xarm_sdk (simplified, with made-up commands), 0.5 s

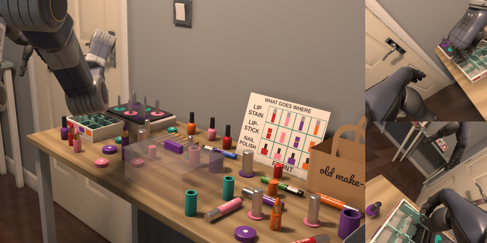R 459 214 118, 13 7 -99, -3 100 6, 0, tips 15 40 124, 23 54 125, 7 53 125, -10 43 56, -22 42 51. L 382 379 192, 0 0 -100, -100 0 0, 96, tips 15 12 123, 21 -106 124, 4 -106 125, -13 -107 122, -28 -104 102. Base. Camera -341 -1016 539, 68 65 -33, 70 -72 2
right.set_servo_cartesian([458.8, 214.4, 117.8, 176.4, 7.7, -178.9])
right.set_gripper_position(0)
right.move_thumb(15.0, 39.8, 123.6)
right.move_index(23.0, 53.5, 125.0)
right.move_middle(6.7, 52.6, 124.7)
right.move_ring(-9.8, 43.3, 55.7)
right.move_little(-22.0, 41.7, 51.2)
left.set_servo_cartesian([382.2, 379.1, 191.6, 179.9, 0.0, -90.0])
left.set_gripper_position(850)
left.move_thumb(15.0, 12.0, 123.1)
left.move_index(21.1, -105.7, 124.2)
left.move_middle(4.0, -106.2, 125.3)
left.move_ring(-12.6, -106.9, 121.5)
left.move_little(-28.1, -104.4, 102.2)
base.move(0.0, 0.0, 0.0)

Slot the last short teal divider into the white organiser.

right.set_servo_cartesian([459.4, 214.2, 103.4, 176.4, 8.2, -179.4])
right.set_gripper_position(1)
right.move_thumb(16.9, 53.2, 118.6)
right.move_index(21.9, 47.9, 122.8)
right.move_middle(5.9, 45.0, 120.6)
right.move_ring(-9.9, 42.7, 55.9)
right.move_little(-21.5, 41.3, 51.5)
left.set_servo_cartesian([382.1, 379.0, 191.6, 179.9, 0.0, -90.0])
